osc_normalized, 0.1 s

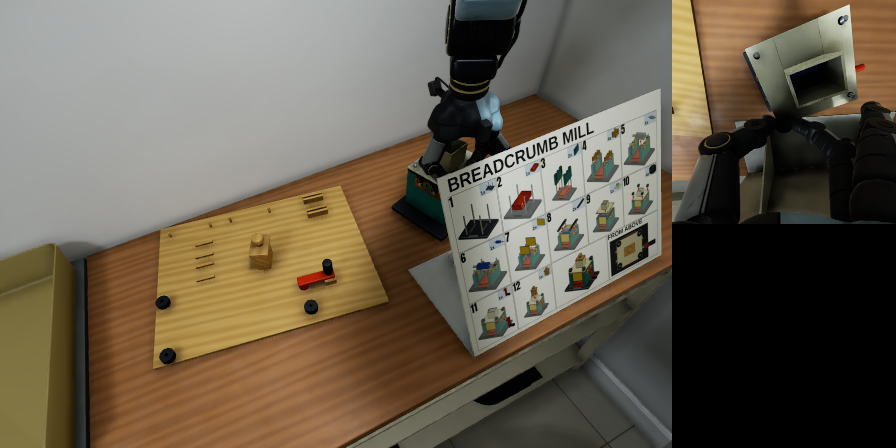R 638 -112 151, 1 -4 -100, -13 -99 3, 19, tips 0 -22 175, 30 107 171, 0 20 177, -30 95 176. Base. Camera 220 311 653, 62 -25 -74, -45 -89 -8

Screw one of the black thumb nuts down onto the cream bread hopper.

[0.001, 0.001, -0.011, 0.000, 0.000, 0.000, 0.95, 0.000, 0.000, 0.000, 0.000, 0.000, 0.000, 0.000, 0.000, 0.000, 0.000, 0.000, 0.000, 0.000, 0.000, 0.000]
